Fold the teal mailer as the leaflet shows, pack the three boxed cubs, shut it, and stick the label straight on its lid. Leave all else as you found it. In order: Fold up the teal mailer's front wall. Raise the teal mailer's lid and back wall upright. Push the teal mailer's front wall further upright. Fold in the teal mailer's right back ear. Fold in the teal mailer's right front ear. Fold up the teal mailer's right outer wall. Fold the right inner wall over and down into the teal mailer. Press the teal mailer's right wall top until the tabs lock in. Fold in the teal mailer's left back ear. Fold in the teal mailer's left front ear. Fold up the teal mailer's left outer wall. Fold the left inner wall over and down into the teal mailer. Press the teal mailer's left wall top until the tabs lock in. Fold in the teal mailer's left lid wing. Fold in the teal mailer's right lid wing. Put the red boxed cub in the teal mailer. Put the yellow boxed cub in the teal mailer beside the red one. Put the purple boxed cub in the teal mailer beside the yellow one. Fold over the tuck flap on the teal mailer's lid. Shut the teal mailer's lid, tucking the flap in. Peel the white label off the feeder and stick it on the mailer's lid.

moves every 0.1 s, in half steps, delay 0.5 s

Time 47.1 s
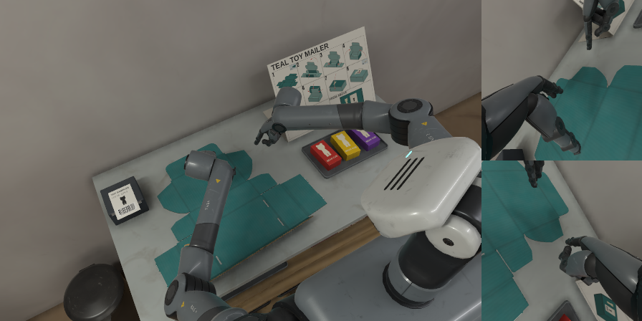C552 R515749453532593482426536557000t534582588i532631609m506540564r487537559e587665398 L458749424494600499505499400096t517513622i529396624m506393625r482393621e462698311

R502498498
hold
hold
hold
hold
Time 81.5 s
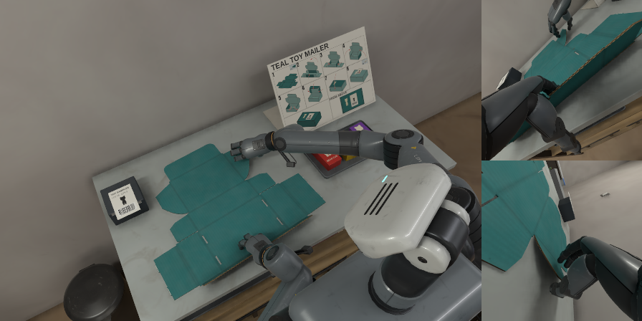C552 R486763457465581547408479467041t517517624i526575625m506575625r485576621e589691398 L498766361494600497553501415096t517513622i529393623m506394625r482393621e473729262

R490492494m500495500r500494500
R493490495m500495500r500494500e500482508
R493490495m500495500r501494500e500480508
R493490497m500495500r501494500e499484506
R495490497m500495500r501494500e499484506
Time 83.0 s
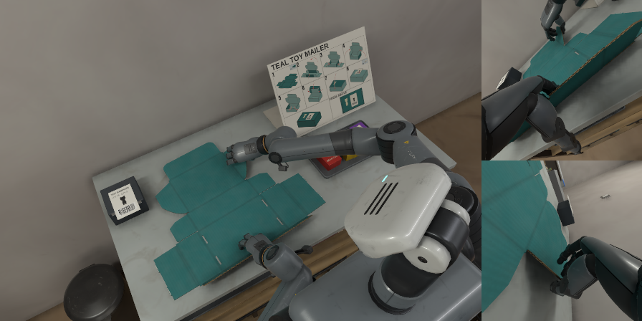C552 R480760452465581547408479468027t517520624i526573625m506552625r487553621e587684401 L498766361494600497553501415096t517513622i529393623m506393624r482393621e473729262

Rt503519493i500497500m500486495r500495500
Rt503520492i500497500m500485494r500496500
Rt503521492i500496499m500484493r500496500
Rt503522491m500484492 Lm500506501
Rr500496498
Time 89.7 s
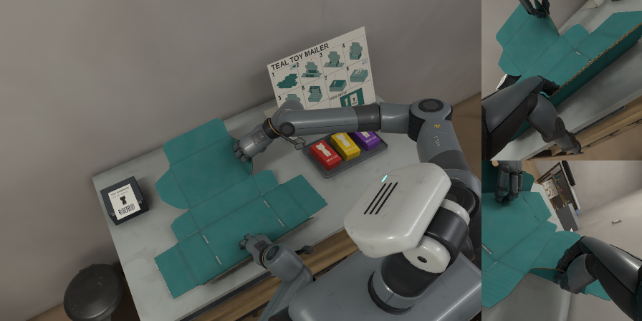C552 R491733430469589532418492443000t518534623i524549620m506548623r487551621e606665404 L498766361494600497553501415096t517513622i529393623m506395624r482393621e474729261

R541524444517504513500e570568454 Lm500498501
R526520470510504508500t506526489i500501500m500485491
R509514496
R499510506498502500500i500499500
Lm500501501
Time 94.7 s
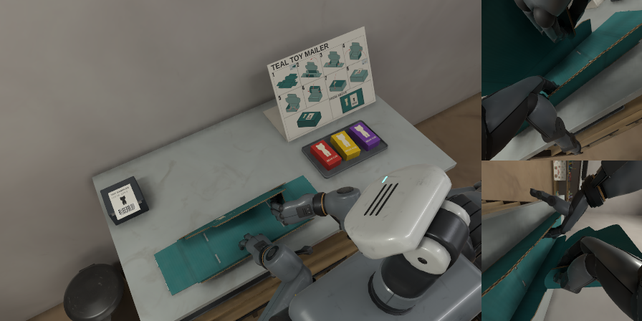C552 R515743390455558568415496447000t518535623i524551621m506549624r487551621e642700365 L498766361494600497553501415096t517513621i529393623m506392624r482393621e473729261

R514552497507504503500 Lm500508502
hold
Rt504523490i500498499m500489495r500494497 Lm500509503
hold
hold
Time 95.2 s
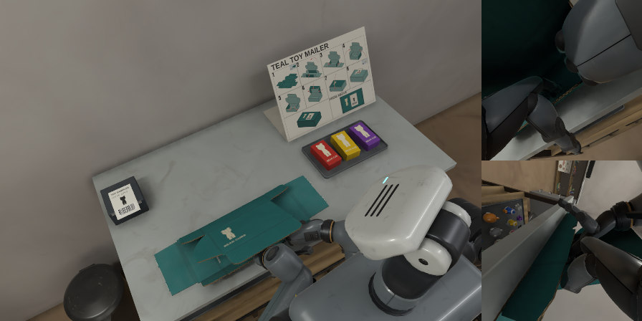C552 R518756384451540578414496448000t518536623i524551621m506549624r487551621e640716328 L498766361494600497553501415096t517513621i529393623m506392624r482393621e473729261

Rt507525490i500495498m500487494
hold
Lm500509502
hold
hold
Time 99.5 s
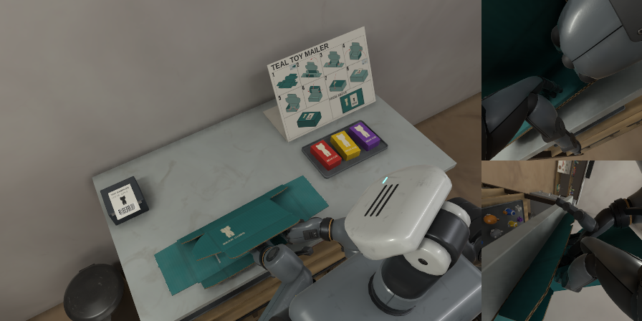C552 R516750386453550573415496448000t516537623i524552621m506551626r487551622e643709349 L498766361493600497553501415096t517513621i529393623m506393624r482393621e473729261

R461458572473498481500t506523489i499493497m500484490r500497499
R458466577476498483500
R468476558481498488500
R484488530t503522490i499492497 Lm500510503
Lm500509503
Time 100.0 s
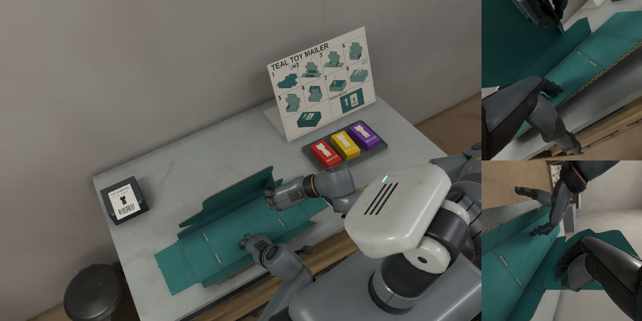C552 R510736398461573556416496446000t518538623i524553621m506551626r487551621e635685383 L498766361494600497553501415096t517513622i529393623m506393624r482393621e473729262

hold
hold
hold
Rt501522491m500483490
Lm500509502
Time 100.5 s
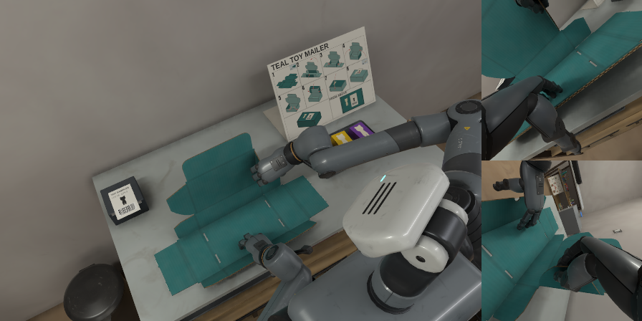C552 R503730410469586542417497445000t519539622i524553622m506551626r487550622e622665398 L498766361494600497553501415096t517513622i529393623m506394625r482393621e473729262

hold
Lm500508502
hold
hold
Rt500522490m500483489
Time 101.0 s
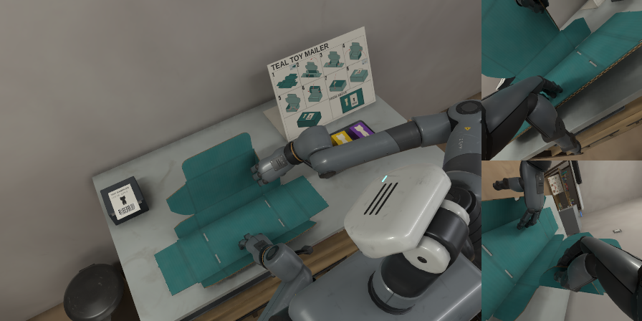C552 R503729410469585542417497445000t519539622i524553622m506551626r487551622e622665398 L498766361494600497553501415096t517513622i529393623m506393625r482393621e473729262

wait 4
R498502502e500500498 L499520494e504492501
Re500498498 Lm500507502e504484499
Rt499521491m500482489e500494498 Le504476499
Re498492498 Le504470499
Re497490497 Le504466499
Re497490497 Le506464501
Re497490497 Le506464501
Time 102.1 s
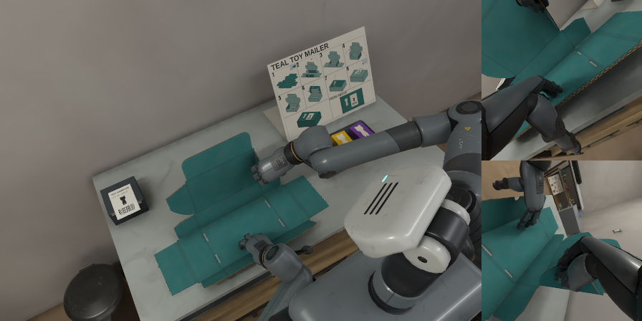C552 R503729410469585542417497445000t518539622i524553622m506551626r487551622e622665398 L498766361494600497553501415096t517513622i529393623m506393625r482393621e473728261

Re497492497 Le505466503
Re497492497 Le505472503
R498500502e499494496 L499520496m500507502e505478503
Re499496496 L499518496e505484505
Rt498521491m500482488r500498499 Lm500506502e503492503
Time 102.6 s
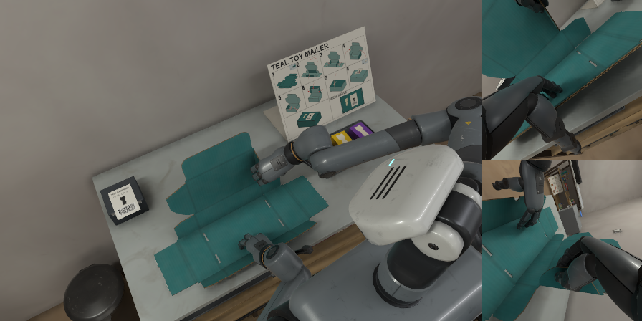C552 R503729410469585542417497445000t518538622i524553622m506551626r487551622e621662397 L498766361494600497553501415096t517513622i529393623m506393625r482393621e474719261

hold
hold
hold
hold
hold
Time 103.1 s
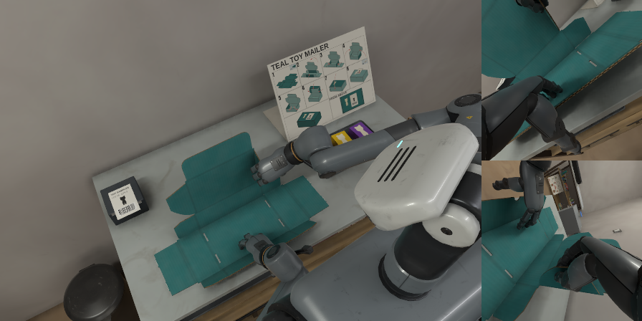C552 R503729410469585542416497445000t517538622i524553622m506551626r487551622e620659397 L498766361494600497553501415096t517513622i529393623m506394625r482393621e475712261

Rt498518492i499493497m500485491
Rt499508497i500497499m500493496r500499500 Lm500505502
Rt500499500i500501500m500501500r500501500
hold
Rt500499500i500502500m500502500r500502500
Rt500499499i500503500m500502499r500503500
Rt500497500i500505501m500505500r500505500
Rt500490500i501513502m500514500r499516501
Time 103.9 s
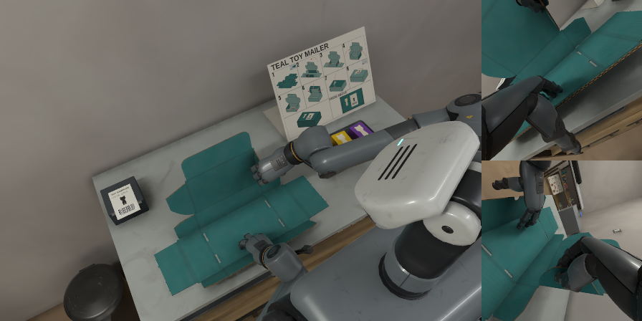C552 R503729410469585542416497445000t517537623i524553622m506551626r487551622e620659397 L498766361494600497553501416096t517513622i529393623m506393625r482393621e475712261

Rt501485500i501516502m500518500r499513499 Lm500505502
Rt501485500m500513499r499509499
Rt501489500i500505501r499506499
Ri500500501m500501499
L499516496
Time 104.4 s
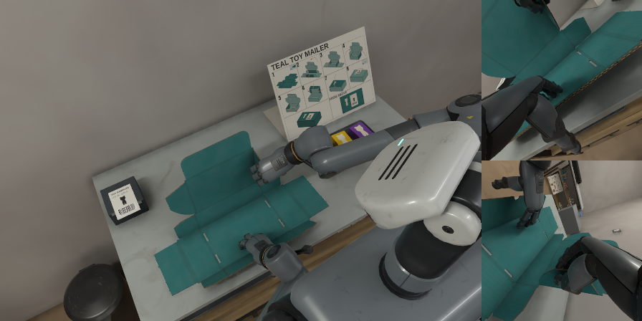C552 R503729410469585542416496445012t516531623i525560623m506558626r486558622e620659396 L498766361494600497554501416096t517513622i529393623m506393625r482393621e475712261

Rt501501500i500499500 L497488497
Rt500503501 L496450499490504494500m500505502
R510492492t500505501 L491422506495510495500m500501500
R528482479t500505501 L487420507498518498500m500496498e469488509
R539478473500502500500t500505500 L476438510500532498500e446476504
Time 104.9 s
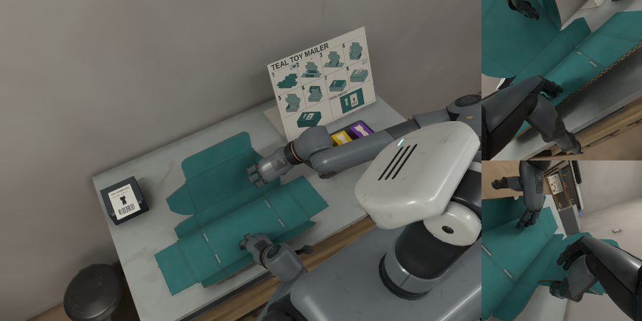C552 R503729410469585542416496445040t517514623i526571625m506571625r485570621e620659396 L498766361494600497553501416096t517513622i529393623m506393625r482393621e475712261

R541482472498504498500t500504500 L462460515500550498500
R547498473490510494500 L453476519500560498500
R557512473483516489500 L449480522499564496500m500499500
R567522471479522488500t500502500 L450484524499564496500
R571524470479524488500 L454488525499562496500
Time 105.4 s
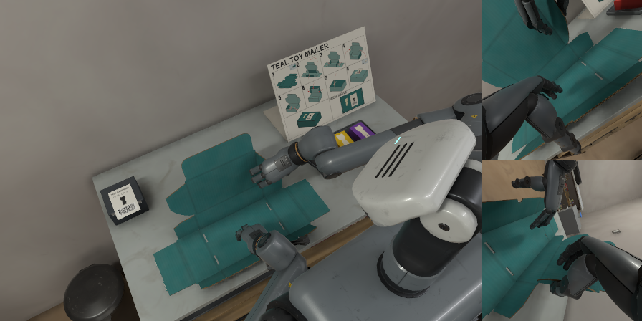C552 R508726407469585542416496446035t517519624i526570625m506570625r485571621e625656394 L495750362496600494540496409096t517513622i529393623m506394625r482393621e467709261

R571524470478524486500 L457498526501560496500
R571526470477524487500 L457508528501558496500
R569526470477524487500 L456518532501556496500
R569526470478524486500 L459526536501556496500
R569526470478524486500 L459528536503556495500
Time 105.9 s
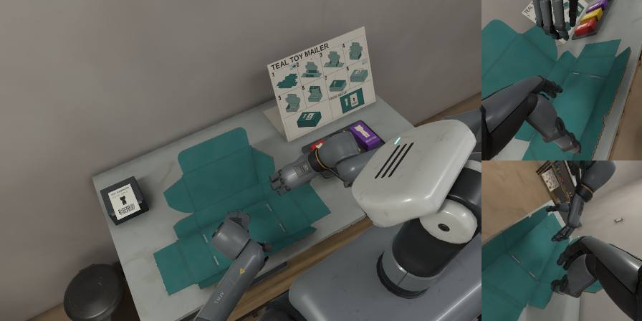C552 R523729399481592534409496458032t517522624i526570625m506570625r485571621e634652389 L483745367495600495488494401096t517513622i529393623m506393625r482393621e449697262

R570526472477522489500 L461530535503556495500
R547516481484514491500 L468536532503548495500
R519506492 L477546524502536498500
L487556513500520498500
L495562503500508500500
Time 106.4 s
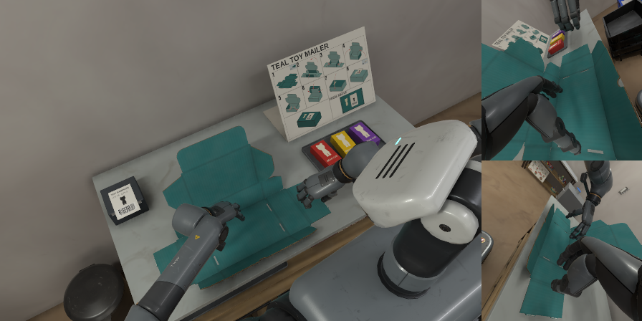C552 R545736389500599515401503483032t517523624i526570625m506570625r485571621e645643380 L470749377497600498434497425096t517513622i529393623m506393625r482393621e434679277

L500556498
L502542498
R500500500 L502524500
hold
hold
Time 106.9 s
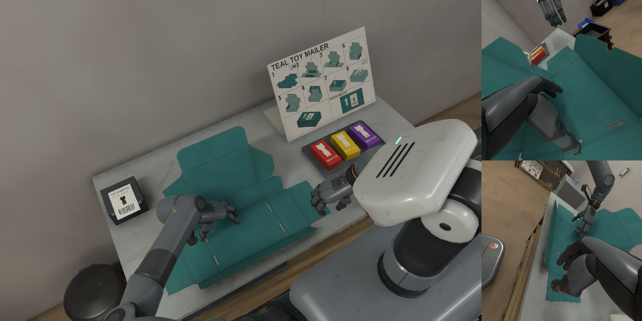C552 R551738386505600507401505489032t517523624i526570625m506570625r485571621e646640378 L465762382500600500415500447096t517513621i529393623m506393625r482393621e439682290

hold
hold
Lt500499501m500499502
hold
Lt500498500
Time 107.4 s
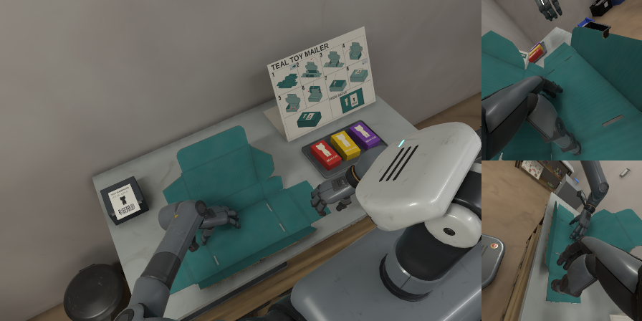C552 R551738386504600508401505489032t517523624i526570625m506570625r485571621e646640379 L465766383501600502415502447096t517514621i529393623m506394624r482393621e440684291

Rt513512500i501509500m500494501r501494501 Lt500498500
Rt513522495i501512501m500489496r501489497 Lm500498501
Rt513527490i501512501m500489496r501489497 Lm500497501
Rt507527488i501512500m500489495r501489496 Lt500499501
Rt504525484i501512499m500490494r501489495
Rt502522482i501512499m500490494r501490495 Lm500497501
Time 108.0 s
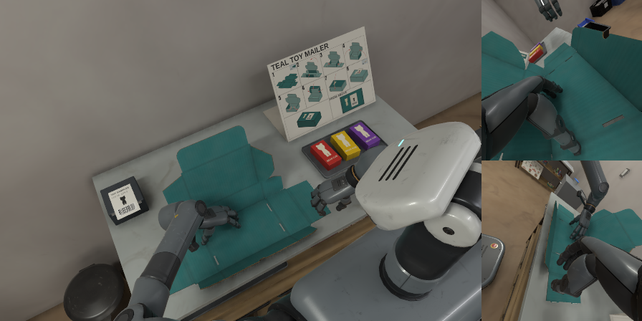C552 R551738386504600508401505489032t517523624i526570625m506570625r485571621e646640378 L465766383501600502415502447096t517513622i529393623m506394624r482393621e440685290

Rt501520482i501512498m500490494r501490494 Lm500497501
Rt500515485i501512497m500491493r501491494
Rt500511490i501512497m500491493r501491494
Rt500506495i501512496m500492492r501491493 Lm500496501
Rt500503499i501512496m500492492r501492493
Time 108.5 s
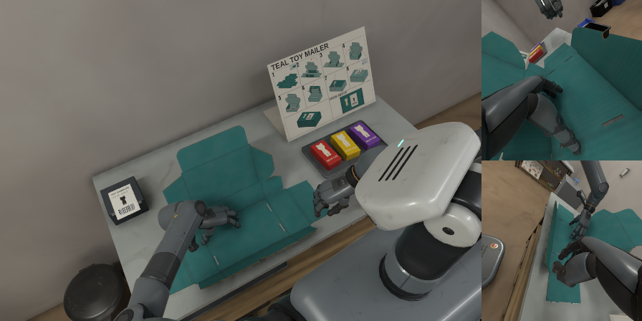C552 R551738386504600508401505489000t534561609i528591625m506553618r487553616e646640378 L465766383501600502415502447096t517513622i529393623m506394625r482393621e440684290

Rt500501501i501511495m500493492r501492492
Rt500501498i501510495m500493491r500493492 Lt499500500m500496500
R487508489499504496500t500501496i501508496m500494492r500493492 Lt500500499
R462518459497508488500m500494491r500494492 Lt500500499
R443524437496512482500i500503498m500495491r500494491 Lt500500499
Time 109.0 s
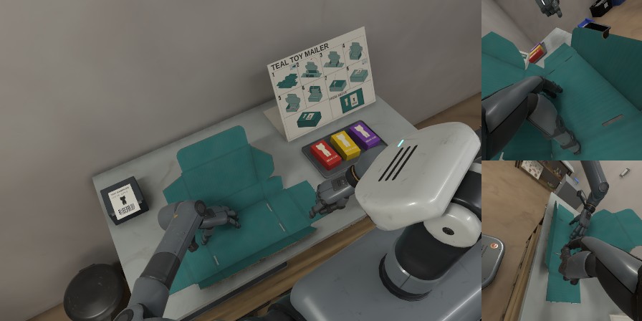C552 R551738386504600508401505489000t534581591i529609621m506539607r488539606e646640378 L465766383501600502415502447096t517512622i529393623m506393625r482393621e440684290

R435524430495514479500t500500499i500504498m500497493r500495491 Lt500499501m500496500
R435524429495514479500m500499495r500496492e435620519 Lt500498501
R437526428496512480500m500500496r500498494 Lt500497501
R447532430498512484500m500501497r500500495
R469542435506516492500m500501497 Lm500496500
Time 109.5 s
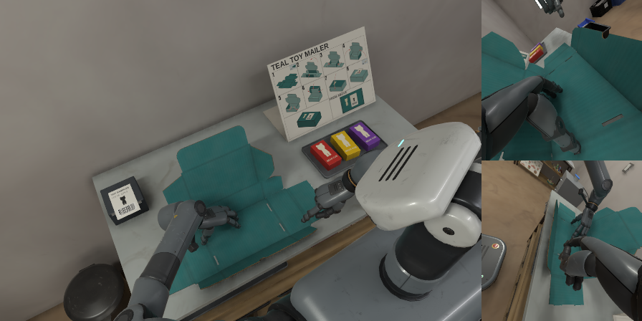C552 R546741379511599506401511493000t534582588i531623615m506529594r489528594e643654381 L465766382501600503415503447096t517513621i529393623m506393625r482393621e440685290

R490556447517516502500m500501497r500501497
R506568462525510511500m500501497r500501496 Lt501497501
R509568477524504515500m500501497 Lm500497500
R502554500520500514500m500501497r500501496e512518471 Lt501497501
R494532520513496511500m500501497r500501496 Lt501496501
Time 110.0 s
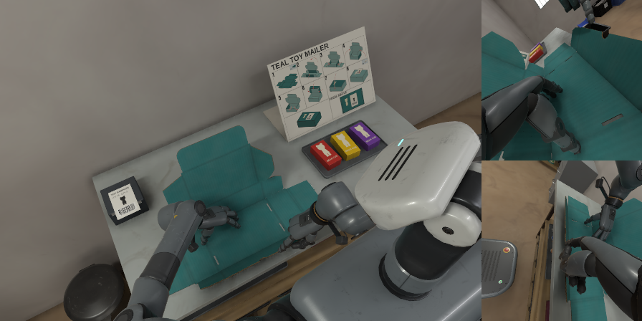C552 R532747361527596501404527503000t534582588i531626613m506527586r489523583e628679383 L465766382501600502415502447096t517512622i529393623m506393625r482393621e440684290

R486506538506490509500m500501497 Lm500497500
R484486549500484508500m500501497r500501497 Lt501495501
R485474551493480506500m500501497r500501497
R483472553489476505500m500501497r500502497 Lt501495501
R482476555488474503500m500502497r500502498 Lm500499501
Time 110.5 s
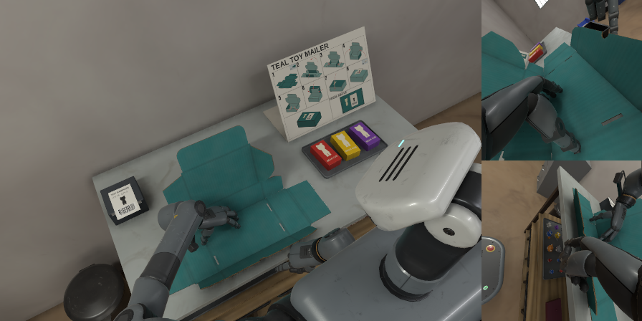C552 R531763353519596519403516516000t534582588i531626613m506529581r488525577e627692370 L465766382501600502415502447096t517512622i529393623m506392624r482393621e440685290

R480478556488476501500m500502497r500502498
R476482557490478500500m500502497r500503499 Lt501498500m500500501
R474488557492480500500m500502497r500502498
R474496557492484500500m500502498r500502497 Lt500498500
R474504557492490500500m500502498r500501496 Lm500501501
